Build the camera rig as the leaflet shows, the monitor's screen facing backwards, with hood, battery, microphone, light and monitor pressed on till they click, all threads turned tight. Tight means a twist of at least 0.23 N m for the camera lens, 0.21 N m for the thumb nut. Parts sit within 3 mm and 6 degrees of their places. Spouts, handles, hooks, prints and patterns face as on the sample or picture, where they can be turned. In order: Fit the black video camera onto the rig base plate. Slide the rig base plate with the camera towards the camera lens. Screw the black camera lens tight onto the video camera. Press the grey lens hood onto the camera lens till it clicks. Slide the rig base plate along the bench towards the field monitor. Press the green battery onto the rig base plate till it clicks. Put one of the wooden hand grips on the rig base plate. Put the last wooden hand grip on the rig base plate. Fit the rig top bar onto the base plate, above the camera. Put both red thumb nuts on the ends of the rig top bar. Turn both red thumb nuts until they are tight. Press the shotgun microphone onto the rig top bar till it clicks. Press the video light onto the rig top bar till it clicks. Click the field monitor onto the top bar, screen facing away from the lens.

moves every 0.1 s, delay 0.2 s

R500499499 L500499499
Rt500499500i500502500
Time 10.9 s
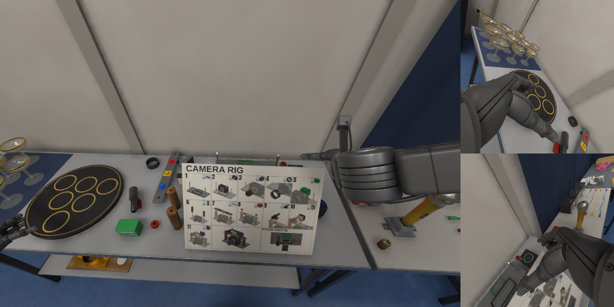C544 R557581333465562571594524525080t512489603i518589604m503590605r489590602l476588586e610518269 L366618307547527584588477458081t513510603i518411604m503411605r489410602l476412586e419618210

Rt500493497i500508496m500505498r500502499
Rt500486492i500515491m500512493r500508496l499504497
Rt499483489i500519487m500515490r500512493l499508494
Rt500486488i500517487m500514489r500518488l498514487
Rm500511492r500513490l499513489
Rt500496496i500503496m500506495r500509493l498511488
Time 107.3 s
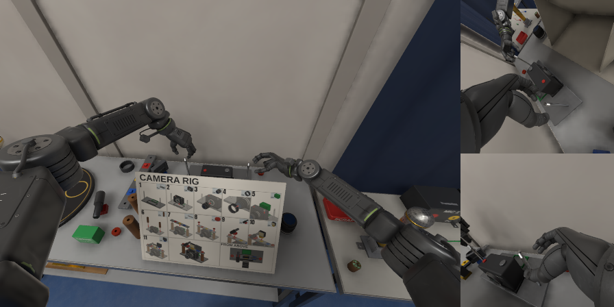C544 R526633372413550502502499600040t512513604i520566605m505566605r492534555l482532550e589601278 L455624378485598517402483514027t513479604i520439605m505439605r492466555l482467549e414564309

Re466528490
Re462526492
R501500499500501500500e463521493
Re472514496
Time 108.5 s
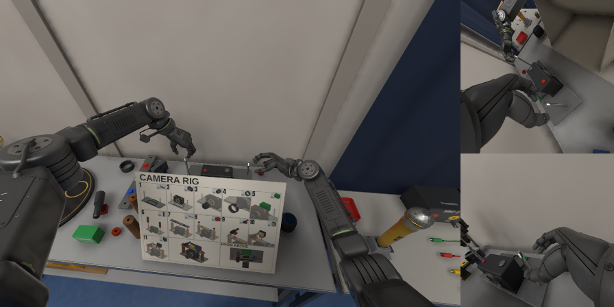C544 R526634372413550503503500600040t512513604i520566605m505566605r492534555l482532550e573614273 L455624379485598517402483514032t513483604i520438605m505439605r492467556l482467550e414565309

R475514500e490498507 L501522499
R476514500 L501521498
R479512500 L500517498
R486507500 L501511498
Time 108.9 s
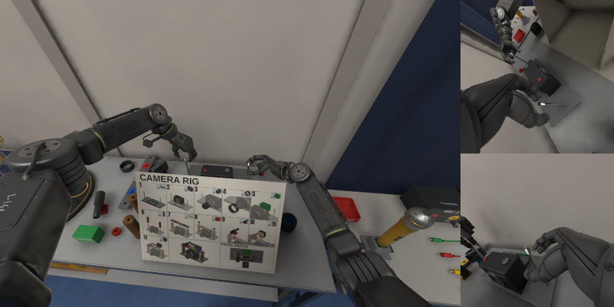C544 R518638372413550503503500600040t512513604i520566605m505566605r492534555l482532550e570614274 L456631379485597516403482514032t513483604i520438605m505439605r492467556l482467550e417568309

L500506498
hold
Rt500503500i500497500m500497500 Lt500497500i500503500m500503500
R500499498t500505500i500495500m500495500 Lt500495500i500506500m500505500
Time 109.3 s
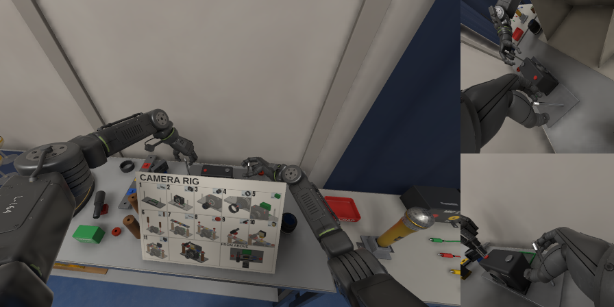C544 R515640373413550503503500600040t512513604i520566605m505566605r492534555l482532550e568614275 L456634379485597516403482514032t513483604i520438605m505439605r492467556l482467550e417569309

Rt500505500i500495500m500495500 Lm500505500
Rt500504500i500495500m500495500 Lt500496500i500506500m500505500
Rt500504500i500495500m500495500 Lt500497500i500506500m500505500
Rt500504500i500495500m500495500 Lt500497500i500506500m500505500
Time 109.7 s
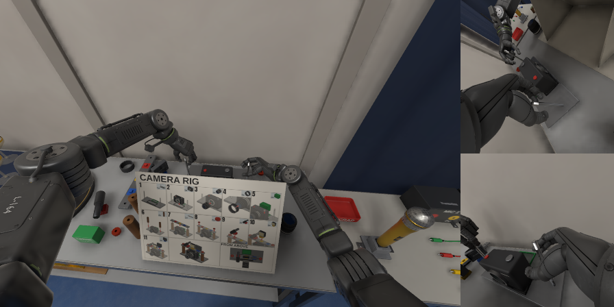C544 R515640373413550503503500600030t513518604i520560605m505561605r492534555l482532550e568614275 L456634379485597516403482514021t513478604i520445606m505444605r492467556l482467550e417569309

Rt500504500i500495500m500495500 Lt500497500i500506500m500505500
Rt500504500i500495500m500494500 Lt500496500i500506500m500505500
Rt500504500i500495500m500494500 Lt500496500i500506500m500505500
Rt500504500i500494500m500494500 Lt500496500i500501499m500503500
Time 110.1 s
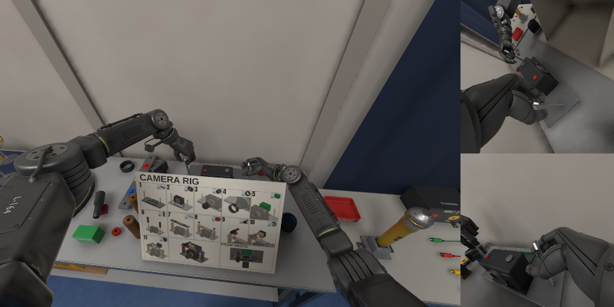C544 R515640373413550503503500600019t513522604i520554605m505554606r492534555l482532550e568614275 L456634379485597516403482514011t513474604i520451606m505450605r492467556l482467550e417569309

Rt500504500i500494500m500494500 Lt500496500m500500499
Rt500504500i500494500m500494500 L500499499t500496500m500499499
Rt500505500i500494500m500494500 Lt499496500
Rt500505500i499495500m500495500 Lt499496500
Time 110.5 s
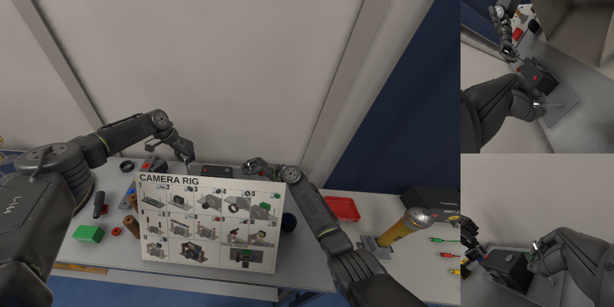C544 R515640373413550503503500600007t513527604i520547606m505547606r492534555l482532550e568614275 L456634379485597516403482514006t513470604i520452605m505451605r492467556l482467550e417569309

Rt500505500 Lt500496500
Rt500505500 Lt500496500
Rt500505500 Lt501494498i499503499m500503499r500500499l500500499
Rt500502499i500498499m500499499 Lt501489495i499506498m500506497r500500498l500500498
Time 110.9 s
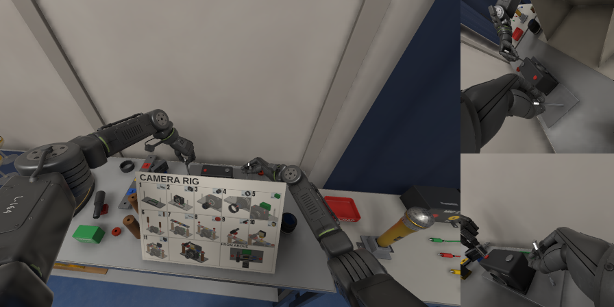C544 R515640373413550503503500600000t513533605i520542606m505542606r492534555l482532550e568614275 L456634379485597516403482514003t512466605i520452605m505450605r492467556l482467550e417569309

Rt501509497i499495498m500495497r500500499l500501499 Lt502485493i498508497m499508496r500500497
Rt501510496i499494498r500500497l500500498 Lm499507497l501500498
Rt500504499i500498499m500498499 Lr500500498l501499498
Ri499498499l500500498 Lt502484493i498508497m500507497r500500498
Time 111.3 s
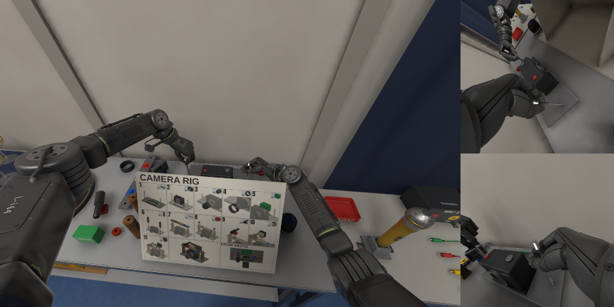C544 R515640373413550503503500600000t513535604i520541605m506541605r492534554l482533549e568614275 L456634379485597516403482514000t513464604i520453605m505453604r492467553l482467548e417569309

Ri499496499m499496499r500500498 Lt502483492i498509497r500500498l500500498
Rl500501499 Lt502482491i498509496m500508496r500500498l500500498
Rr500501498l500501499 Lt502480490i498510496m500508496r500500498
Rt500504499i499500500m500500499r500501499 Lm500509496r500500498l500500498
Rr500500501 Lr500499498
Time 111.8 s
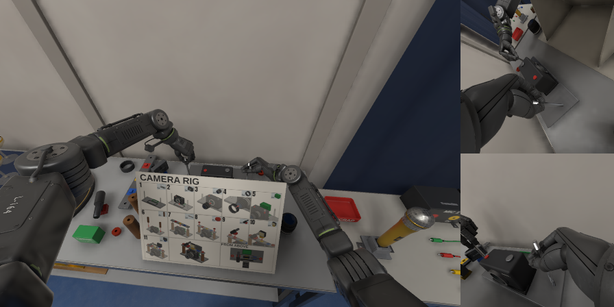C544 R515640373413550503503500600000t513534605i520540605m505540605r492535551l482534546e568614275 L456634379485597516403482514000t513464603i520454605m505454604r492467550l482466545e418569309

Rl500500501 Ll500499498
hold
Ri500498499
Lt502480490r500499499
Rr500500499
Rt500504498i499498499m500498499l501500499
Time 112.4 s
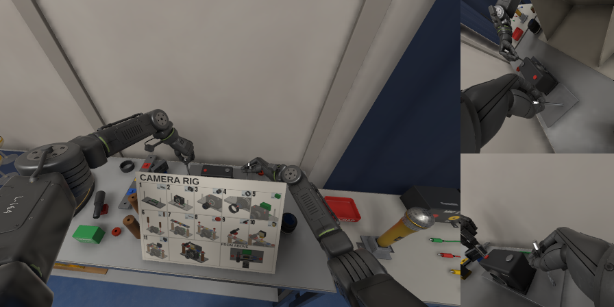C544 R515641372413550503503500600000t513534605i520542605m505541605r492534552l482534547e568614275 L456634379485597516403482514000t513463603i520454605m505456604r492466548l482465543e418569309

hold
hold
Lr499499499
hold
hold
Rt500504499
hold
R502499498
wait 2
R502499494 L503498497500501500500
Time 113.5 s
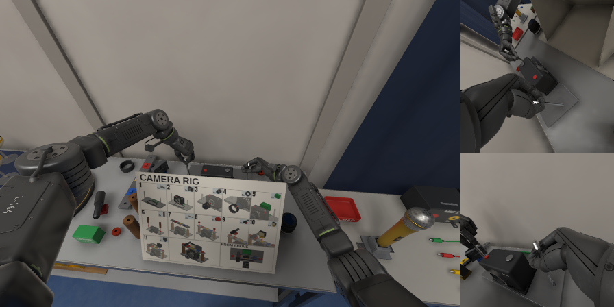C544 R515641372413550503503500600000t513535604i520542605m505541605r492534551l482534546e568614275 L456634379485597516403482514000t513463603i520454605m505456604r491464547l482465543e418569309

R503499488500501500500e510503492 L504498497500502500500
R505499483500502500500 L507498496500503500500
R508499480500504500500i499495499m500496499 L510498494500503500500
R511499478500504500500 L513498492500504500500e505497503
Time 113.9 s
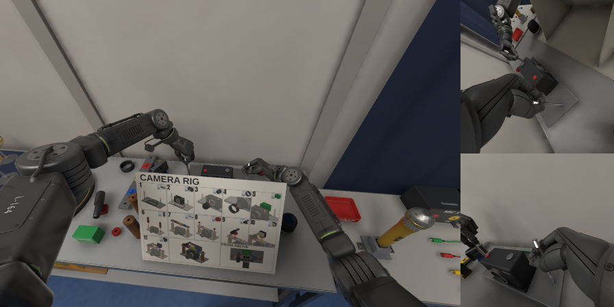C544 R516640369414550504504500600000t513535604i521545606m506541605r492534551l482534546e571615272 L456634378485598516403483516000t514464604i520455605m505456603r491464547l482465543e418569309

R515499477500505500500 L516498490500505500500
R518500479500505500500 L519499489501505500500
R522500483500506500500 L522500488500505500500
R524501487500506500500 L524500487500505500500
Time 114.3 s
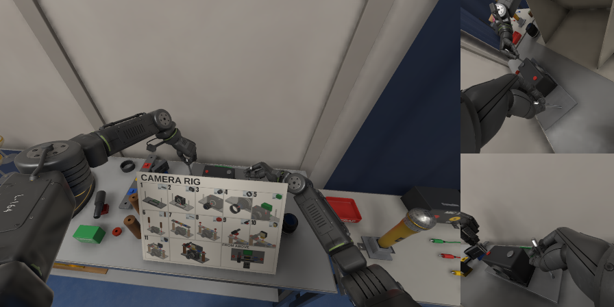C544 R519640365414551507508500600000t514536604i522547607m507542606r492534551l482534546e576618265 L460634377486598517404483520000t514466604i520457604m505458602r491464547l482465543e419568309

R525501490500506500500 L525500487500505500500
R525500492500505500500 L524500486500505500500
R523499493500505500500 L521499486500505500500
R520498494501505500500 L519498486500505500500
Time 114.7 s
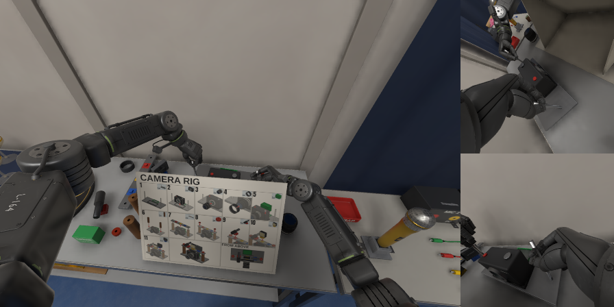C544 R525641362415551512514500599000t514536604i521544606m506541606r492534551l482534546e579620260 L466634374486597518405482524000t514466604i520457604m505459602r491464547l482465543e419568309

R519498495501505500500 L519498487500505500500
R516498496t500511496i497490496m498492496 L516497489
Rt502519491i495486494m498489493r499501499l500500499
Rt502522489i495486493m498488492r499500498l500500498 L508497495
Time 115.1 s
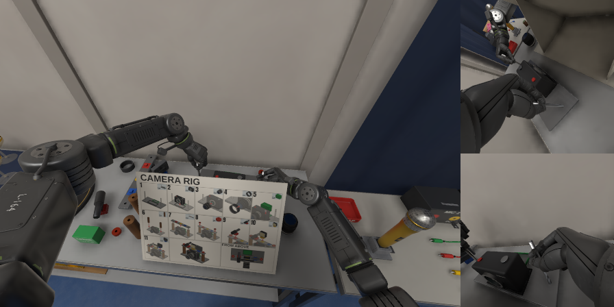C544 R531641361416551516519500598000t513535604i521542606m506541606r492534551l482534546e582620257 L470635371487597518406482529000t515466604i520456604m505459602r491464547l482465543e420569309

Ri494487494m499488492r500500498
Ri494489495m499489494r500501498l500500498
Rr500501498
R504499499i494488494m499490494l500501499 L504498497
